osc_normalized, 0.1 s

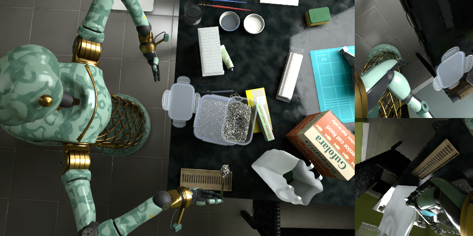R 538 -276 184, 100 -8 3, 5 26 -96, 0, tips 14 33 104, 17 42 105, 7 43 105. L 291 156 15, 25 -97 -3, 2 -3 100, 81, tips 13 31 89, 18 -110 90, 3 -111 91. Camera 399 -117 1083, -2 11 -99, 100 6 -1

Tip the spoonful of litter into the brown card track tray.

[-0.012, -0.055, -0.055, 0.000, 0.000, 0.000, 1.00, 0.000, 0.000, 0.000, 0.000, 0.000, 0.000, 0.000, 0.000, 0.000, 0.000, 0.000, 0.000, 0.000, 0.000, 0.000, -1.00, 0.000, 0.000, 0.000, 0.000, 0.000, 0.000, 0.000, 0.000, 0.000]
